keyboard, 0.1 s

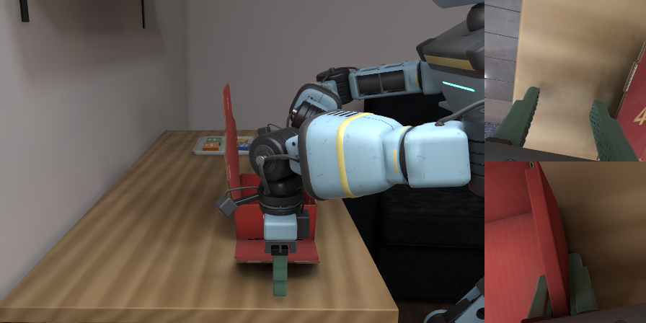R 65 380 1176, -44 90 2, 4 0 100, 9. L 57 379 749, 1 100 7, 5 -7 100, 52. Base. Camera 404, 0 24 97, 100 1 0

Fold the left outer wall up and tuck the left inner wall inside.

R> x2 L> d2 w3
